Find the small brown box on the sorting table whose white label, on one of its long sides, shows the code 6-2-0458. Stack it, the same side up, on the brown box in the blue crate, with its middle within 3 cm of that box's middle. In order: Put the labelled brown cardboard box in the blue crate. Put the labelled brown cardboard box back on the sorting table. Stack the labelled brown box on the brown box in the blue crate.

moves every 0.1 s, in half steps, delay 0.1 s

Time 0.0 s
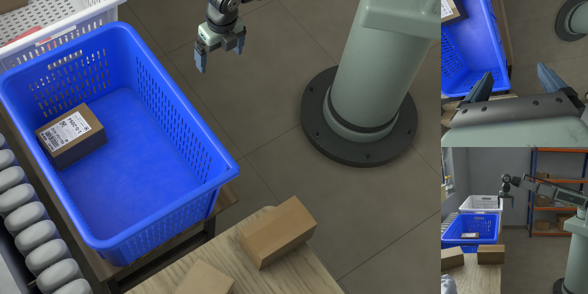C560 R507804482499600500583501556094e526753497

hold
R509504496500498500500
R521508490500494502500
R539516480500488502500
R553524473497480503500
R565530466497472505500
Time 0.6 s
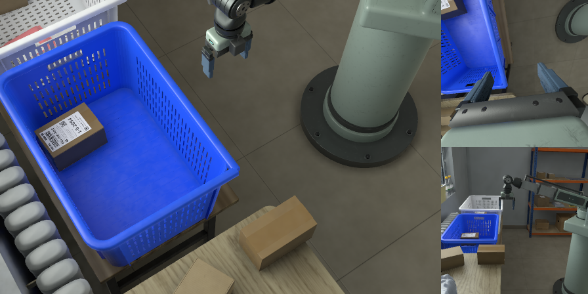C560 R513806479498600500579502561094e530754496

R572530463497468505500
R572530463497466505500
R574532463499464506500
R569530466498466508500
R568528464498466508500
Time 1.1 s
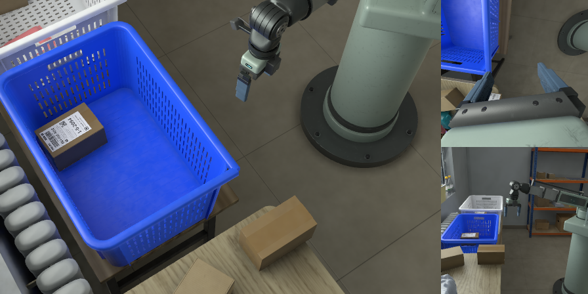C560 R531814470493600497558507581094e549762491

R568528464498464508500
R570532463498464508500
R574532463498466508500
R574532461499468506500
R567528466501474506500
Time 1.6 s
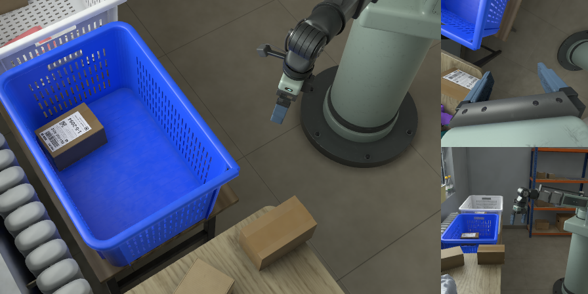C560 R547821461488599493533511594094e568769486

R553522473499482504500
R535514483500488502500
R514506493
hold
R500500500
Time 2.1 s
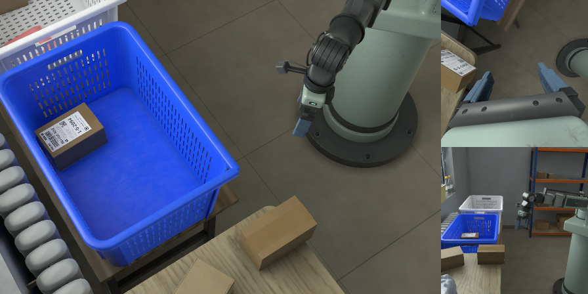C560 R559826455486599491518512598094e579774482

hold
R500500490500498500500
R498500473500494502500
R497502448501488504500
R494502429501480506500
R493502412500472508500
R493502404502466509500
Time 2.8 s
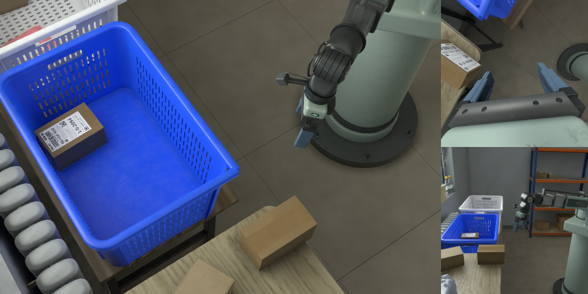C560 R558826448484598490512511599094e579774474

R493502402502464511500
R491504406502464511500
R494504410502464511500
R493504406504464511500
R492506408503464513500
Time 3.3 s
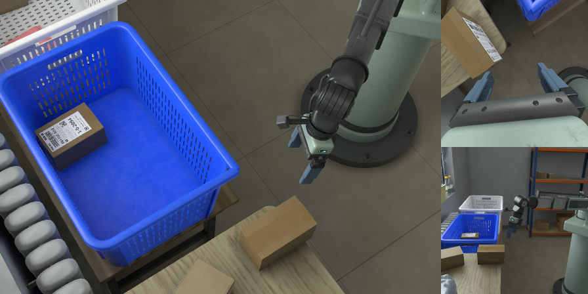C560 R556827422479597486477509597094e578775452

R492510402503464513500
R490516408504468511500
R487522413504472509500
R488524434503478507500
R489526457501486504500
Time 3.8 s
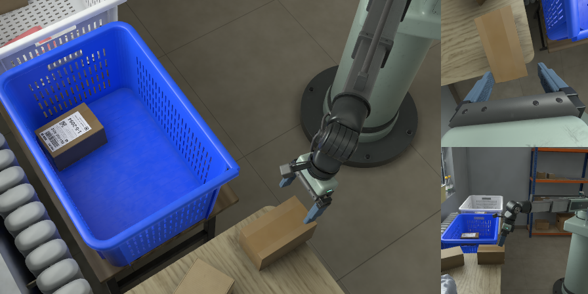C560 R554830400474595483452502587094e577778431

R495520478499492504500
R497510493
hold
hold
hold
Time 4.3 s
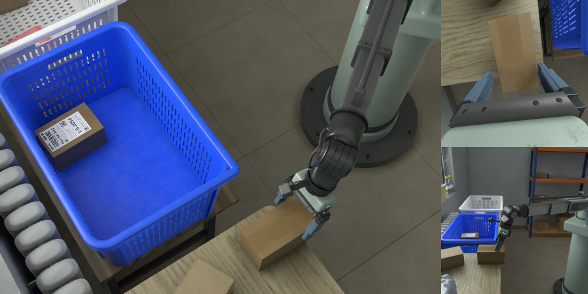C560 R552834392473594481443500582094e577782426

hold
R496502501
R492504500
R489506502500502498500
R489508502
R492508500
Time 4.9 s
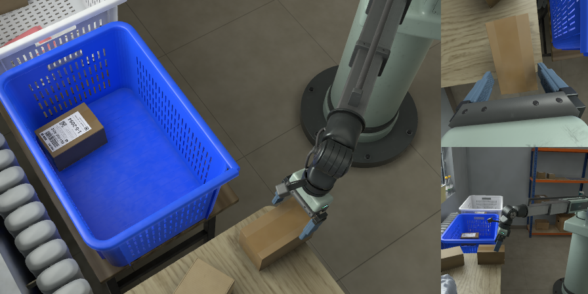C560 R550835393473595481444500583094e575783426

R493506496
R493506496
R493508496
R493508494
R493508494
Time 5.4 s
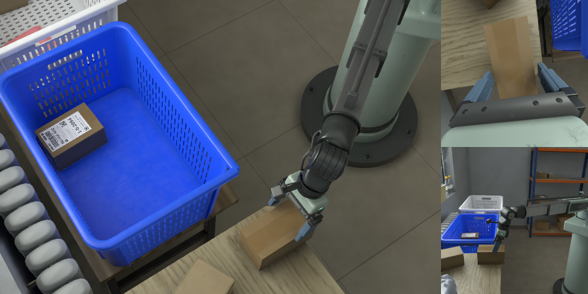C560 R548837392473595482444500583094e573784426

R493508494
R493508496
R491508496
R491508496
R493508494
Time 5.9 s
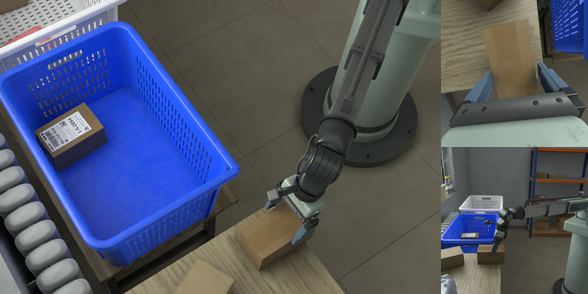C560 R546839391473595482444500583094e571786424

R493508494
R493508494
R493508496
R493506496
R493506496
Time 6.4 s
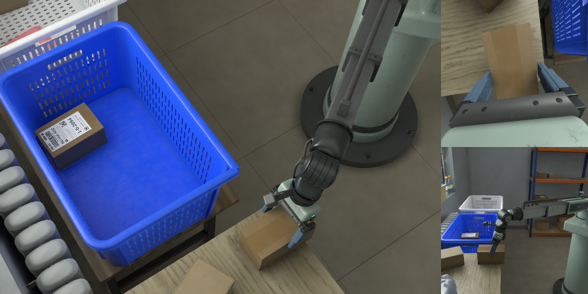C560 R545841389473595482444500583094e570788423

R493506494
hold
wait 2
R500500500500500500496
hold
hold
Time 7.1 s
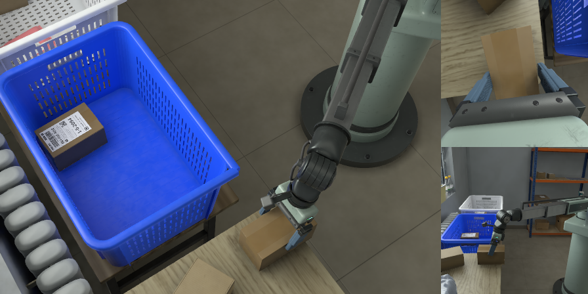C560 R543842388473595482444500583094e569789422

hold
R500500500500500500496
hold
R500500500500500500496
hold
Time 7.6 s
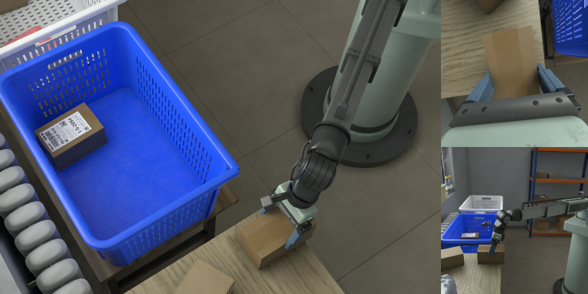C560 R543842388473595481444501583087e569789422

R500492500500500500496
R500476500
R500454500
R502430500
R500412502
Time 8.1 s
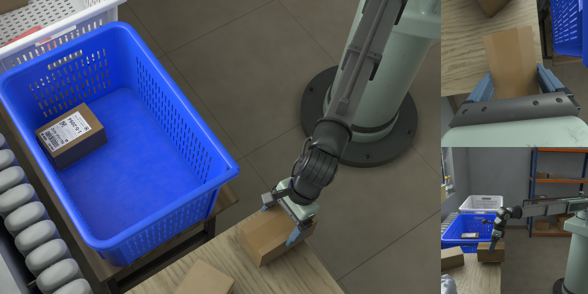C560 R543838388473595482444500583086e569785422

R497406503
R491412504
R486426507
R486448507
R493476505
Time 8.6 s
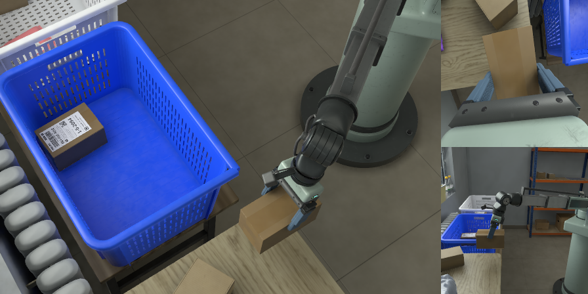C560 R541815390473595482444501583086e567766423

hold
hold
hold
R485498511
R466498523
R442498538500504500500
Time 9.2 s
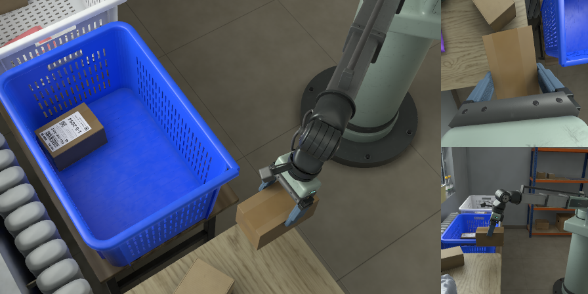C560 R540813391473595482444500583086e566763424

R427500549
R411498560500506500500
R406498563500506502500
R399498567502508502500
R401500566502508500500
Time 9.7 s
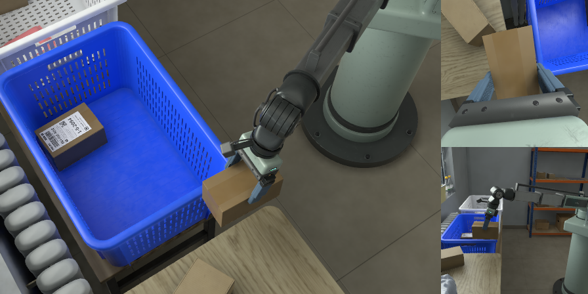C560 R519813405472594482448500585086e549763435

R397498567500508500500
R401498564500508500500
R403498566500510502500
R401502566500510502500
R401506566500510500500
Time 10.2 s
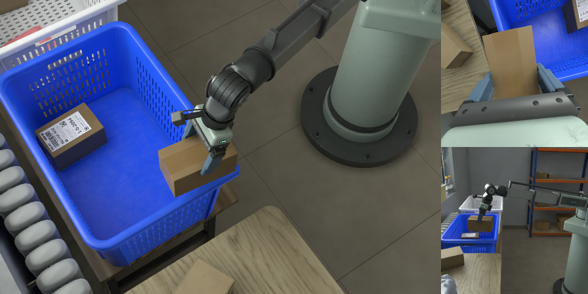C560 R495813421471595485454500589086e527763449

R401510566502508500500
R403514566502508500500
R403520564500510502500
R406526563500510500500
R403532564500510500500
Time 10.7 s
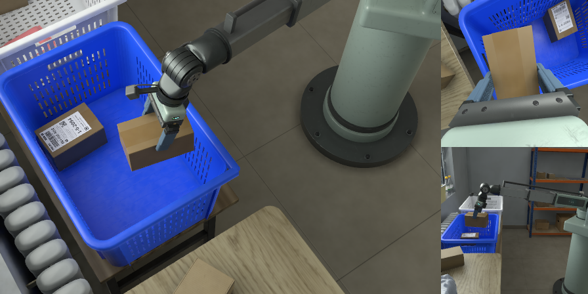C560 R468817439469594487462500593086e505766462

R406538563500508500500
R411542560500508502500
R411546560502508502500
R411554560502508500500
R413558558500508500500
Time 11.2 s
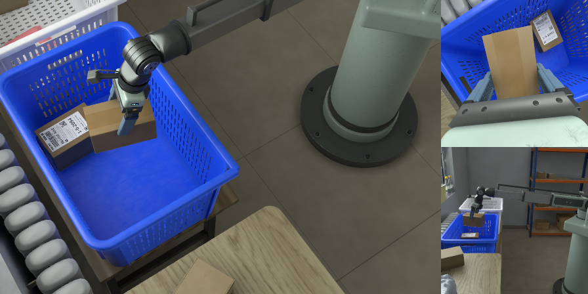C560 R444828455468594490469499595086e484775475

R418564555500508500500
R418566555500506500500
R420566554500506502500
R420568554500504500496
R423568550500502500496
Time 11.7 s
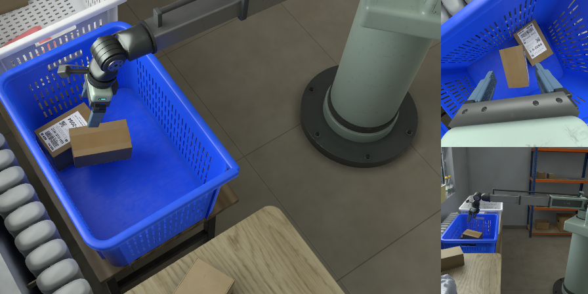C560 R423844469468594492475500597083e465789486

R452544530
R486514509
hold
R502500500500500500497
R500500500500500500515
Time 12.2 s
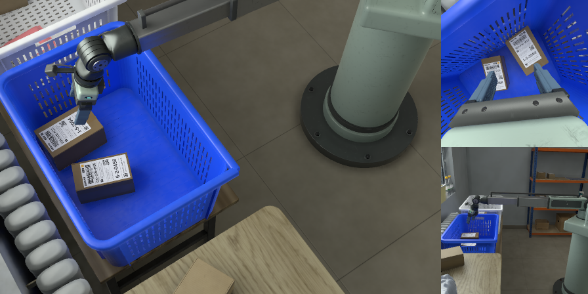C560 R415852475468594492475500597076e455797492

R506510493
R516522485
R531540472500500498500
R541552462501500496500
R550566452501498494500
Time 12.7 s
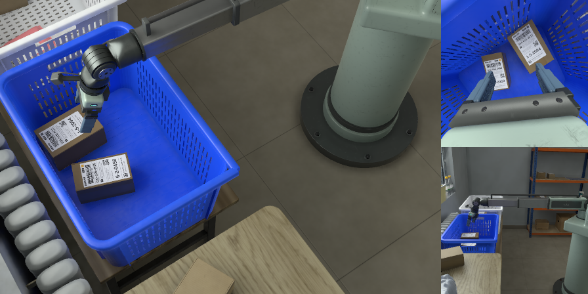C560 R419858471469595492475500597091e458801489

R555576449501498494500
R553582446501498494500
R551584448501500494500
R543586454501500494500
R531576464501500496500
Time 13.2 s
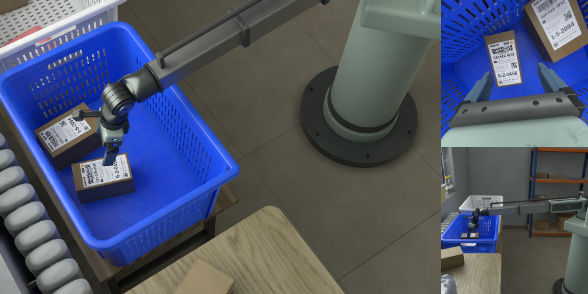C560 R431876459473596493474500597094e467818477

R516562475
R505546485
R501524494
R500510498
hold
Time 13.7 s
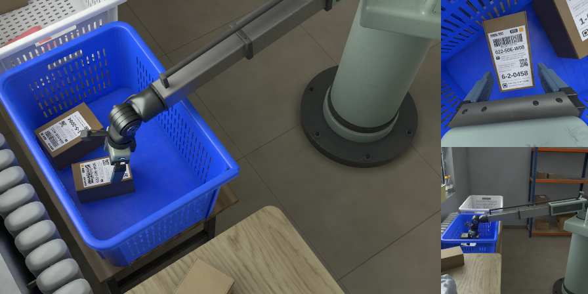C560 R435890453475597493474500597094e470830471

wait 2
R498500500
R497504497
R493508496
R493508496
R493508496500498500500
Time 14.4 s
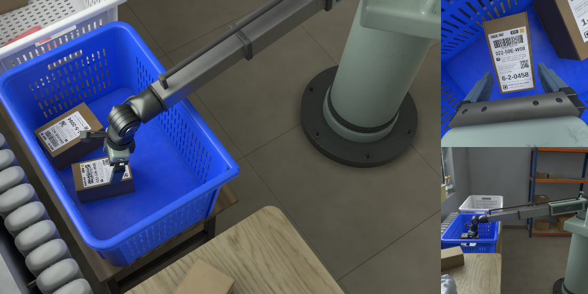C560 R435891453475597493474500597094e469831471

R493508496
R493508496
R493508496
R492508498
R492508498
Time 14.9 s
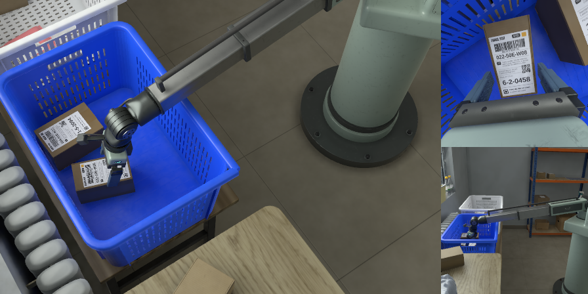C560 R433893452475597493473500596094e467833470

R492508498
R493508496
R492508498
R492506498
R492506498
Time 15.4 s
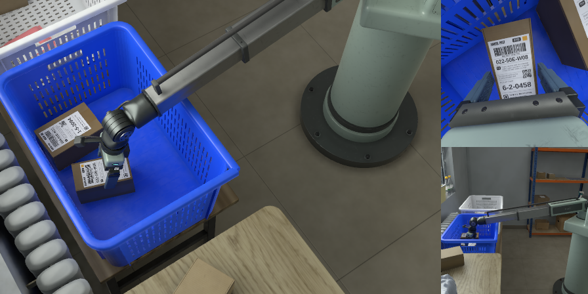C560 R430895451475597493473500596094e465835470

R493508496
R492508498
R492508498
R494506499
R493508496
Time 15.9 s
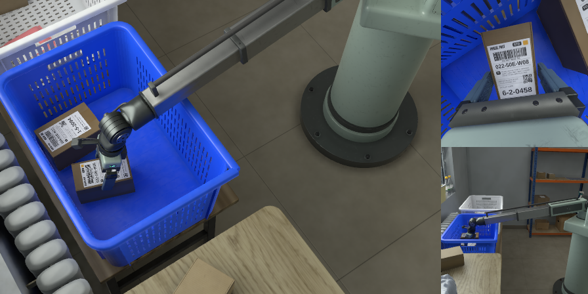C560 R428897451475597493473500596094e463837469

R492508498
R494506499
hold
hold
R500500500500500500496
hold
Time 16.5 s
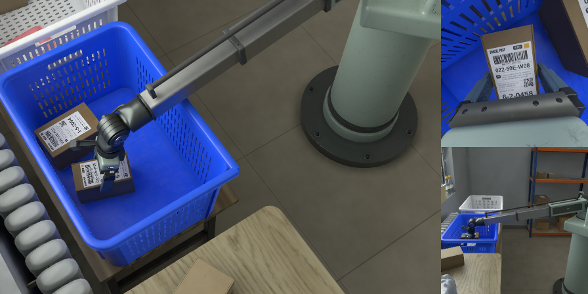C560 R427898450475597493473500596094e462838469

hold
R500500500500500500496
hold
R500502500500500500496
hold
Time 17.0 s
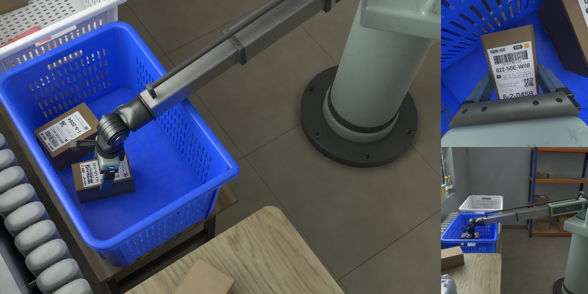C560 R427898450475597493473500596087e462838469

R500502500500500500496
R500500500
R500490500
R500474500
R500448500
R500426498
R505412497
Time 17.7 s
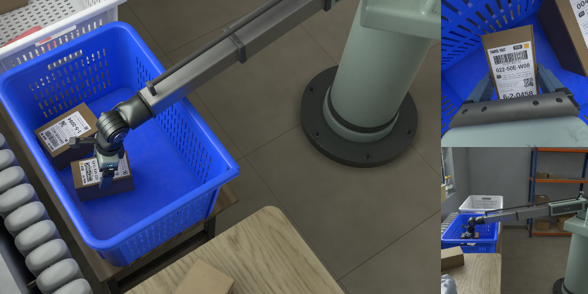C560 R427893450475597493473500596086e462834469

R509410496
R512418494
R512436494
R509460496
R504482499
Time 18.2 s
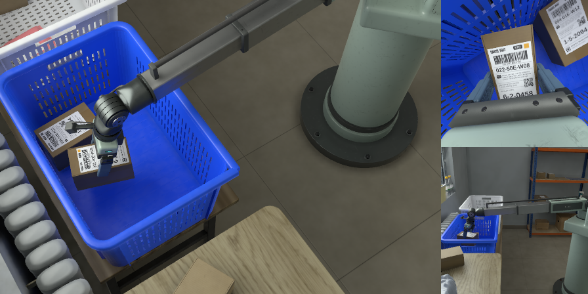C560 R429873449475597493473500596086e464815468

hold
hold
R504482499
R511462496
R520434492
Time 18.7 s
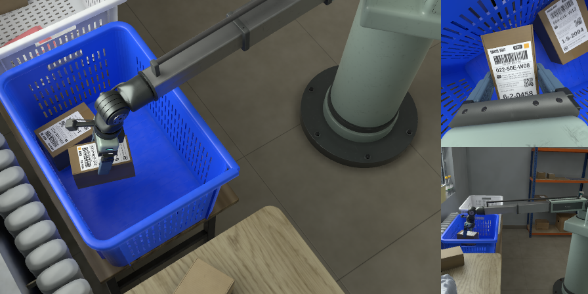C560 R430870449475597493473500596086e465813468

R525418489
R527400488
R529402488498502500500
R534404485492506498500
R539408480487512495500
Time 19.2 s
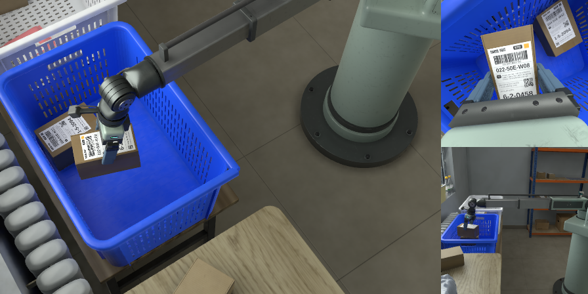C560 R436849446475597493473500596086e470794466

R551408473480516496500
R561410465474520496500
R577416458470524495500
R580432455470524495500
R589446450468524497500
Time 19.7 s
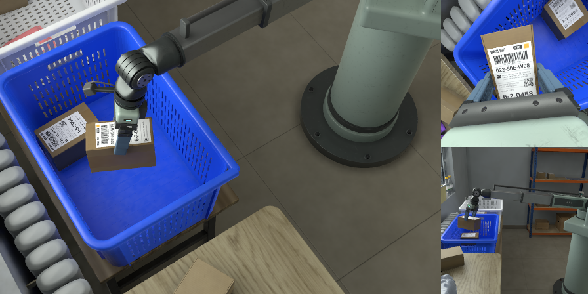C560 R448828440476595481486516598086e483775467

R587462452467524499500
R589474450467526501500
R587482450469526503500
R582490453468524505500
R580496455468524505500
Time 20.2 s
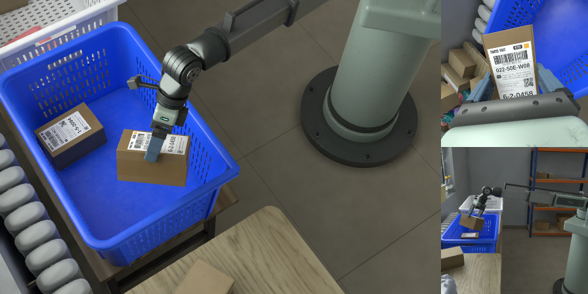C560 R472817426469586459510546588086e508771467

R582500453468524507500
R580502455470524507500
R578502456469524509500
R577500458469524509500
R579500458471524512500
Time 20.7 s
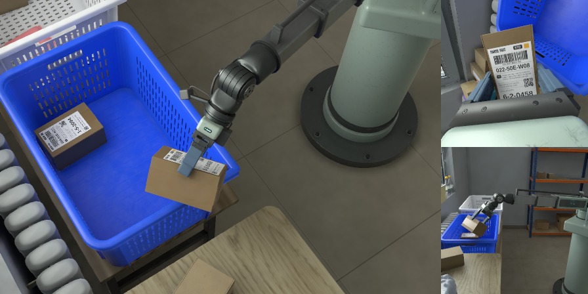C560 R493817414454570446523569569086e535779465

R579504460471524512500
R581506461470526514500
R580506463472524516500
R582508463474524517500
R586510466473524519500
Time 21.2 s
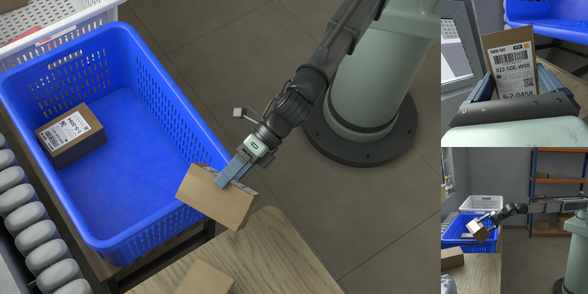C560 R513818404434549443526586543086e563791459

R587516468473526519500
R589520471475526519500
R594524474477524521500
R602530476476524523500
R603536480478524524500
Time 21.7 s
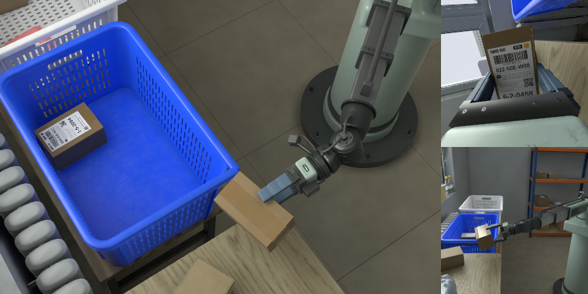C560 R533822397418527450519596521086e592807447

R601540482481522520500
R591542486484518517500
R581546488489514514500
R556554488494508509500
R531558489
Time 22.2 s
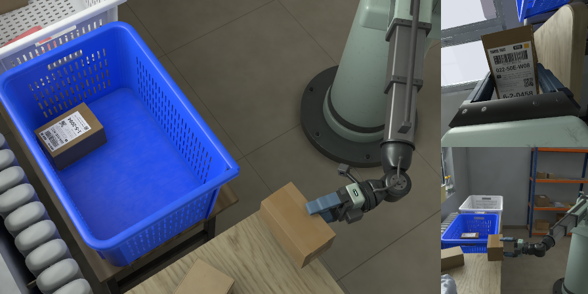C560 R558832392407503464503600502086e618827436

R512556491
R504542493
R499528496
R498516498
R498508498
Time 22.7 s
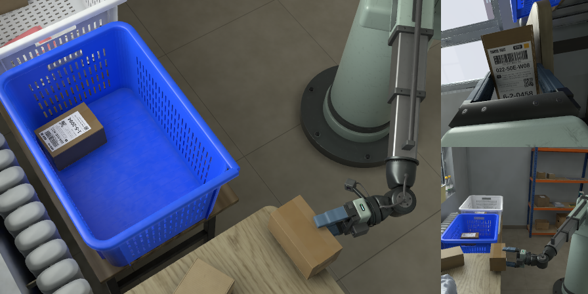C560 R565845389406501466500600501086e622839433

hold
R500500500
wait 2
R500502500
R500506500
R500508500500500502500
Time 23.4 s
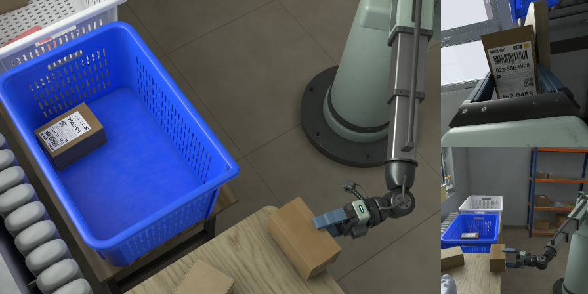C560 R564847389406501466501600501086e622840433

R500506500
R500506500
R500506500
hold
R500502500
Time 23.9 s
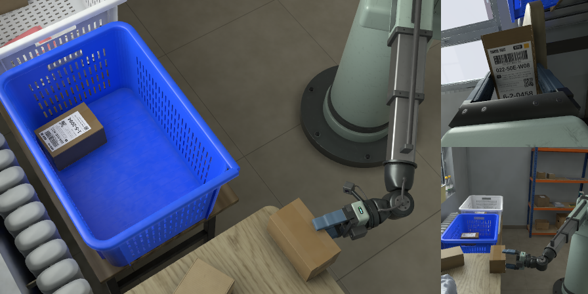C560 R564848389406500466500600501086e622842433

R500502500
R500504500
R500504500
R500500500500500500500
hold
hold
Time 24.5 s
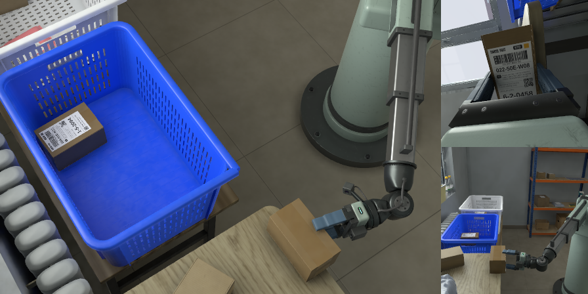C560 R564849389406500466500600500086e622843433

hold
hold
hold
R500500500500500500510
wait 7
R507500506
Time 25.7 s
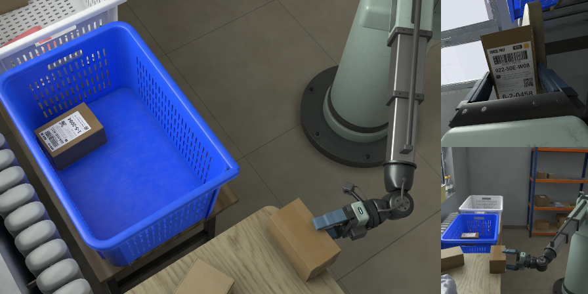C560 R564849389406500466500600500094e622843433

R516500512
R527500518
R532500522502500498500
R532496524503498495500
R526494520506496491500
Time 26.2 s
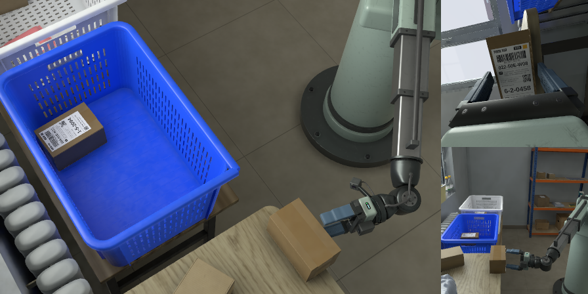C560 R570849393406501466500600501094e626842436

R516488512509494486500
R505486503515492479500
R498482500516488473500
R496478499517486469500
R496478499518486467500
